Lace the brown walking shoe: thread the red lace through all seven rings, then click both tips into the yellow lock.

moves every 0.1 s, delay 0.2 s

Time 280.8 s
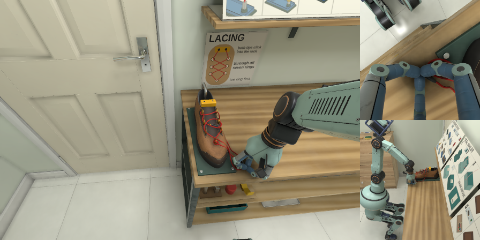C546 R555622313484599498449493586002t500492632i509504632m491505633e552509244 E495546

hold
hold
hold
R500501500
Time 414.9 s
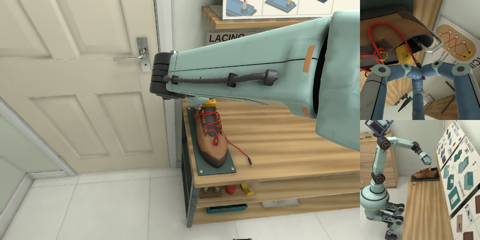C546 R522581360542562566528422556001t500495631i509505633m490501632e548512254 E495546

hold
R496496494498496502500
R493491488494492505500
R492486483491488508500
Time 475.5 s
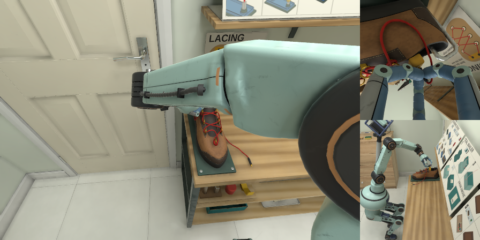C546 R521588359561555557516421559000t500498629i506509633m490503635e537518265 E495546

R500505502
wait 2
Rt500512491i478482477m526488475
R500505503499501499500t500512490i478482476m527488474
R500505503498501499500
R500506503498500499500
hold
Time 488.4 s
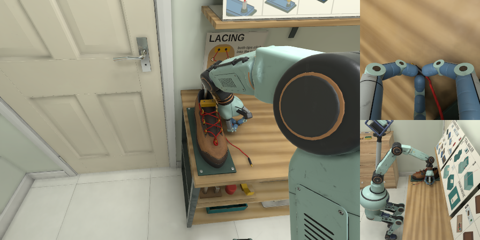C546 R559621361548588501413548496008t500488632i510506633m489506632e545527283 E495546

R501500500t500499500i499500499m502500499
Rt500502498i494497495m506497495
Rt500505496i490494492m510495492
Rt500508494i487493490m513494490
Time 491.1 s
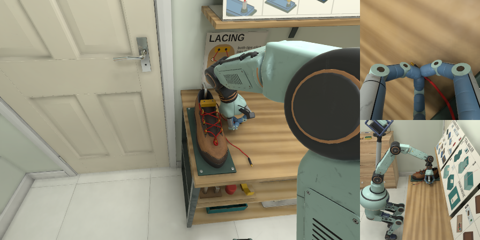C546 R559618360542590504409542503001t500494630i509504633m491504632e546525280 E495546

R499486493514515519500
R495473494510513516500
R490460495506512512500
R487454495503511510500
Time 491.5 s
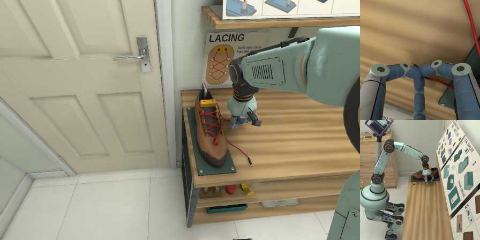C546 R558613358519597517405513530001t500494630i509504633m491504633e551518268 E495546

R486453495502511509500t500505497i487494491m513494491
R486453495502511509500
R485453495503511508500
R484455495503512508500
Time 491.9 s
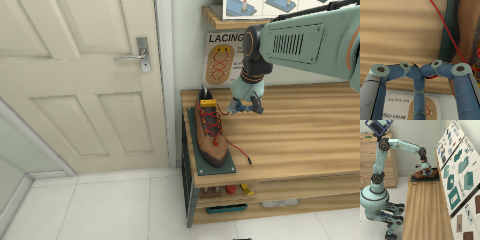C546 R552593356508598520411498546001t500494630i509504633m491504633e552513258 E495546

R482457495502514508500
R481458496502515508500
R479461497503515508500
R477462497503516507500
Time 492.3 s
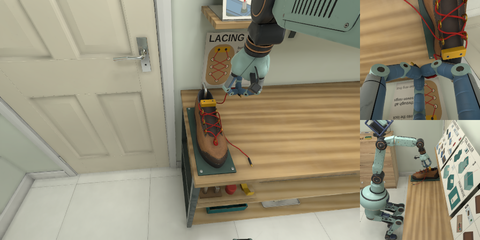C546 R545573354501597524423485562001t500494630i509504633m491504633e552511252 E495546

R475463496503517507500
R472466496503518508500
R469472495503519508500
R461482494504522507500
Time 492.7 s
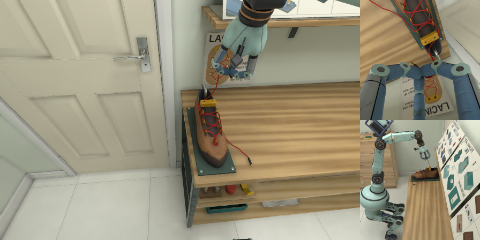C546 R534556352497596529443475578001t500494630i509504633m491504633e552510249 E495546

R454494493505524507500
R451508492505523506500
R451518491505521504500
R452524492505520503500
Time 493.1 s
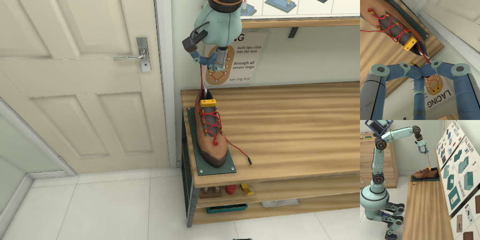C546 R516550349498593536474464590001t500494630i509504633m491504633e552510248 E495546

R452526492505520504500
R453526492505520504500
R453526492505520504500
R453526493505519504500
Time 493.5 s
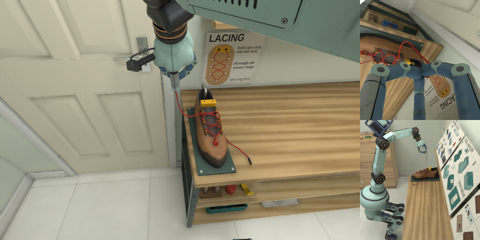C546 R495560346506590543504457590001t500494630i509504633m491504633e549511251 E495546

R455526493505519503500
R468524496506519501500
R486520500508518500500
R512511505508513498500t500506496i486493489m514493489
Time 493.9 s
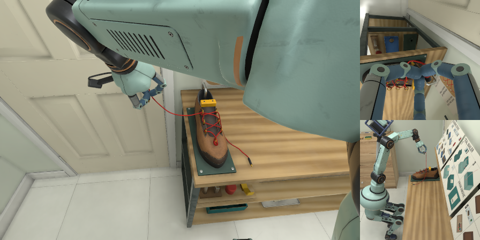C546 R476572342515587547531451582001t500494630i509504634m491504634e537515259 E495546

R532502509508507495500
R541498511507504494500
R541498511507503494500
R540500511507504494500
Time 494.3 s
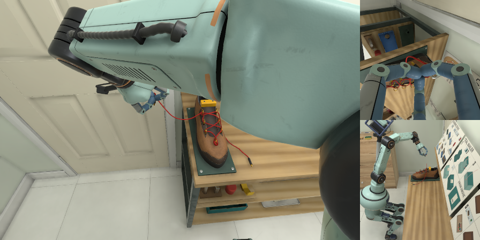C546 R483575345528580553541440569001t500494630i509504634m491504634e534516260 E495546

R539501511507504494500
R535502511506503495500
R532503511505501496500
R528505511505501496500
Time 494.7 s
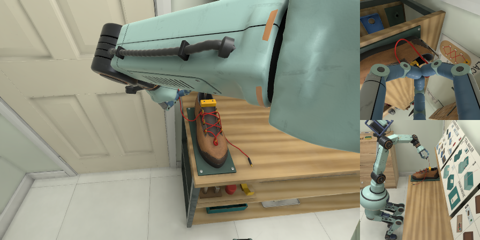C546 R501575351537572559539430560001t500494630i509504634m491504634e541514257 E495546

R526507511505501497500
R525508511504500497500
R525508511504500497500
R521506509504500497500
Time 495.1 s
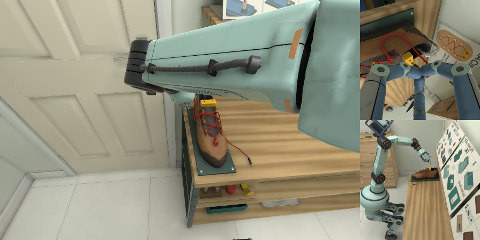C546 R513578356541565564536424555001t500494630i509504634m491504634e545512255 E495546

R515504507
R508502503501500499500
hold
hold
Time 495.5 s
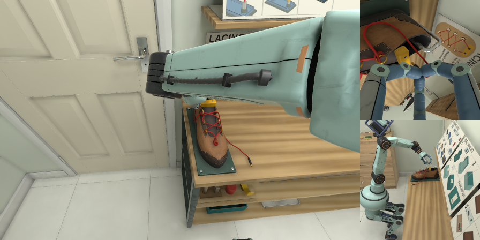C546 R521580360543561566533421552001t500494630i509504634m491504634e547512254 E495546

hold
R499506500501500499500
R499512500
R499512500500500499500
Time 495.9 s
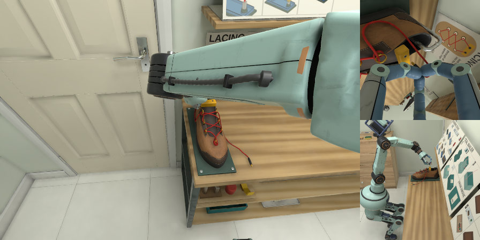C546 R521580360543561567533421551001t500494630i509504634m491504634e547512254 E495546

R500509500
R500505500
hold
hold
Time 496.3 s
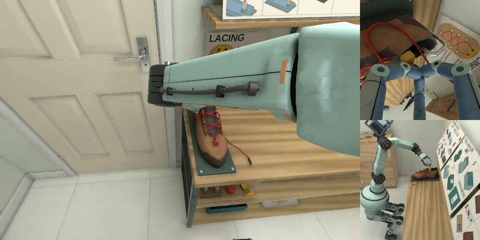C546 R521584359544560567532420551001t500494630i509504634m491504634e546513256 E495546

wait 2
Rt500508495i484492486m516492486
R500503500t500511493i480490482m520490482
R500504500t500511492i480489481m520489481
R500505500i479489481m521489481
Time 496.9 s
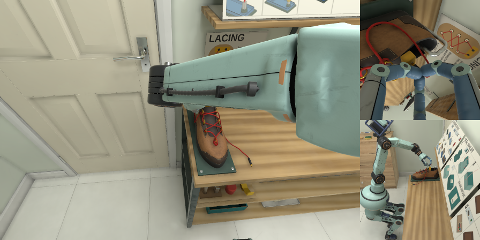C546 R521584359544560567532420551001t500495630i509504634m491504634e546513256 E495546

R500506501i479488481
R500507501
R500507500
R500508500
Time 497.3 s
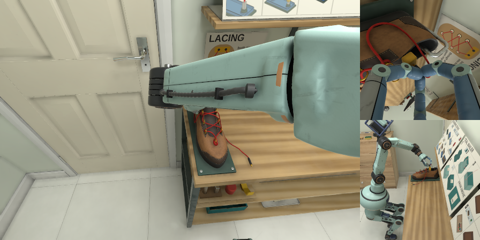C546 R521585360544560567532420550000t500496630i509505634m491505634e546513256 E495546

R499508500
hold
hold
R500505501
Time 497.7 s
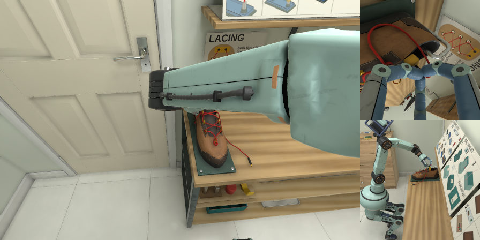C546 R521587360544560567532420550000t500496630i509506634m491506634e545513257 E495546

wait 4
R500503501
R500502501
R500501501
R500499500
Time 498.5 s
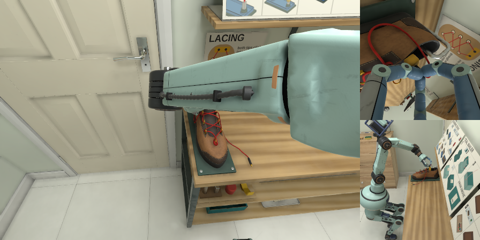C546 R521587360544560567532420551000t500496630i509505634m491505634e545513257 E495546

R500498500
R500497501
hold
R500498500
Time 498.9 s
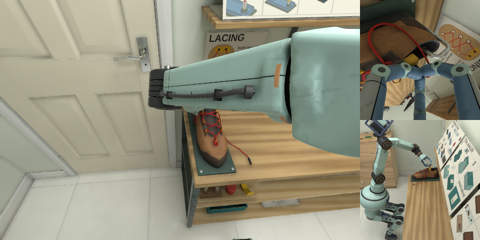C546 R521586359544560567532420551000t500495630i509504634m491504634e545513256 E495546

hold
hold
R500500500
hold
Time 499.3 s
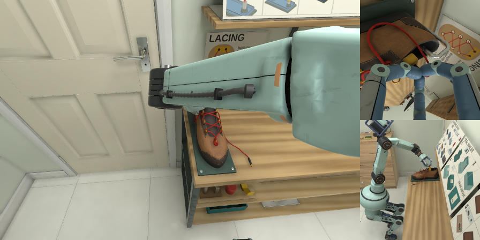C546 R521586359544560567532420551000t500495630i508504634m491504634e545513256 E495546

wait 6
Rt500512492i479489480m521489480
Rt500509493i482490482m518491482
Rt500502498i491496491m510496491
Rt500493502i501501497m499501497
Rt500491503i504503499m496503499
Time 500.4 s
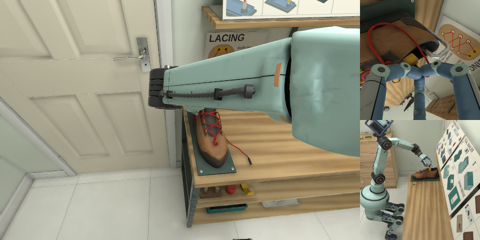C546 R521586359544560567532420551000t500495630i508504634m491504634e545513256 E495546

Rt500490503i504504499m496504499
Rt500495501i504504500m496504500
Rt500497501i502502500m499502500
Rt500498501
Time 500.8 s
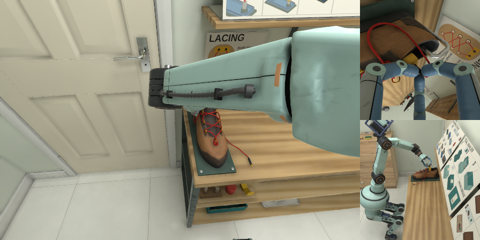C546 R521586359544560567532420551009t500487632i511506632m489506632e545513256 E495546

Rt500498502
Ri499500500m500499500
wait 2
R500495500
R499489499t500495502i502501500m499501500
R496480495t500497500
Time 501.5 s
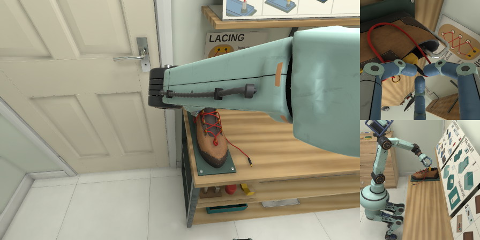C546 R521586359544560567532420551013t500485632i512508632m487507632e546513256 E495546

R494474490t500499499
R495471485497498501500t500501499
R498471483494494503500
R504479481488489506500
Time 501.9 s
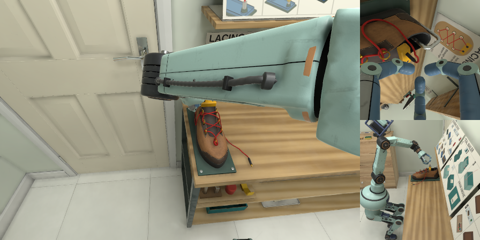C546 R519576356543560567532420551017t500482633i514509632m486508632e548512253 E495546

R511488481483484508500t500501500
R515494482480482509500
R515496484481482509500
R511497487484485508500
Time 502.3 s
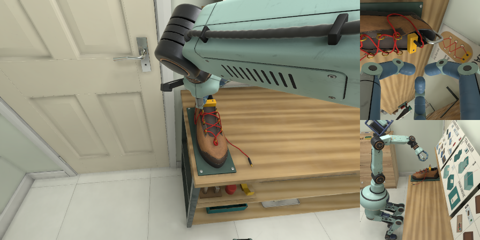C546 R522569348526576560527435571017t500483633i514509632m486508632e556509243 E495546

R508498490488489506500
R504499495493493503500
hold
R500501500499500500500
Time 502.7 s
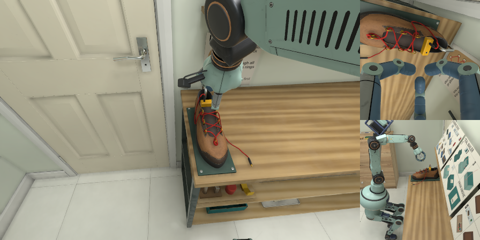C546 R526568343507589546517454587017t500484633i514509632m486508632e559508235 E495546

hold
R502501500499500500500
R510504496494498500500
R519508492487496501500
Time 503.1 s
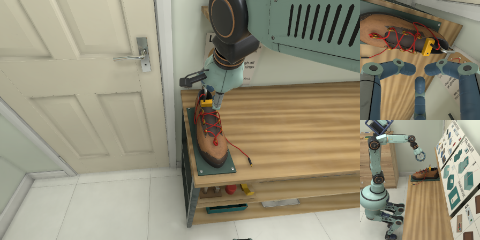C546 R526568342506589544516455588017t500484633i514509632m486508632e558508235 E495546

R528511489481494501500
R534515487477493501500
R536518487476492501500
R535521487475493501500
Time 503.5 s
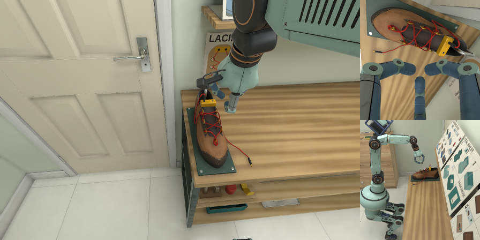C546 R536573338503597524510475596017t500484633i514509632m486508632e556508237 E495546

R532527486475494501500
R529533487477494500500
R523537489479495499500
R518540490481497499500
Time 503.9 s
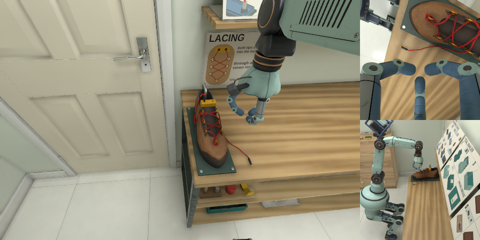C546 R550583331500599489500511599017t500484633i514509632m486508632e552510249 E495546

R514542491483497499500
R512541491484497498500
R509535493487498498500
R507526495491499499500
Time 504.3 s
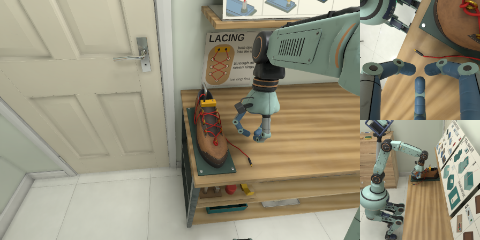C546 R558600326502593462495538592017t500484633i514509632m486508632e553516264 E495546

R504513497
R501504499499500500500
hold
hold
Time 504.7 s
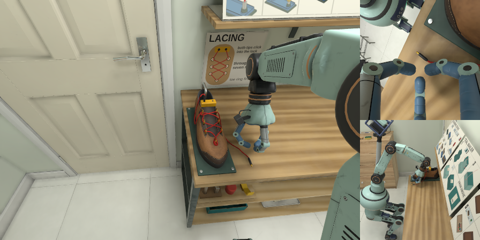C546 R561609324504588452494548588017t500484633i514509632m486508632e554520273 E495546

R499509494
R499518489
R499520489
R499519492
R499516495
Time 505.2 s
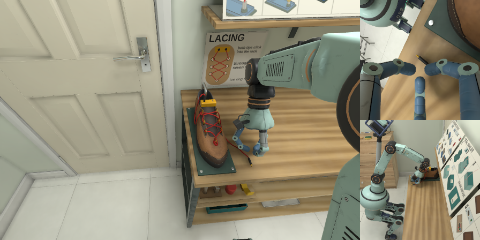C546 R560613321504588452494548588017t500484633i514509632m486508632e554520273 E495546

R500513498
R500508500
hold
Ri500500501
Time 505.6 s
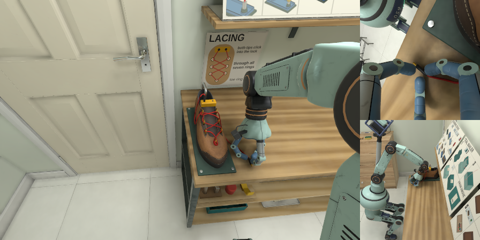C546 R560620319504588452494548588017t500484633i514509632m486508632e554521274 E495546

hold
Rt500505500i496498501m504499501
hold
R500500500t500505500i496498501m504498501
Rt500505500i496498500m504498500
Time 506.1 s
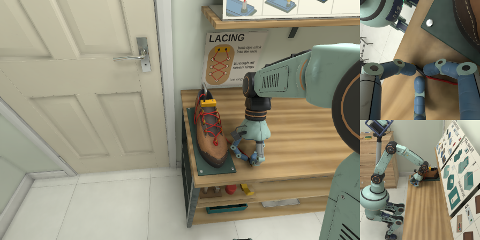C546 R560621319504588452494548588012t500486633i513507632m487507632e554521274 E495546

Rt500505500i495498500m505498500
Rt500505500i499500500m501500500
Rt500503500i498500499m502500499
Rt500502497i494497495m506497495
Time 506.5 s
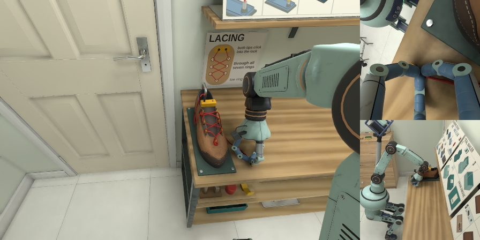C546 R560621319504588452494548588004t500492633i510505634m490505634e554521274 E495546

Rt500505496i490494492m510494492
Rt500507494i487492489m513492489
Rt500506496
Ri487494490
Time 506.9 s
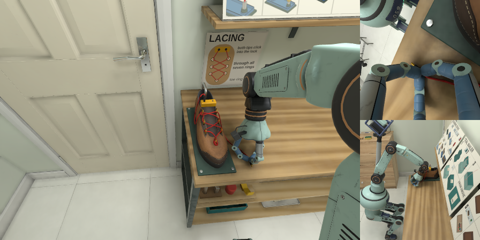C546 R560621319504588452494548588002t500494631i510504633m490504633e554521274 E495546

hold
hold
R500498500m514494490
R500494500
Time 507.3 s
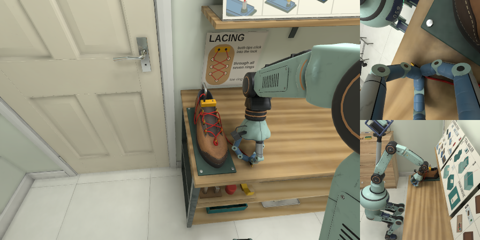C546 R560621319504588452494548588001t500495630i510504633m490504633e554521274 E495546

R500489501503500500500
R500483503507500501500
R500473507514501501500
R500466513521503501500
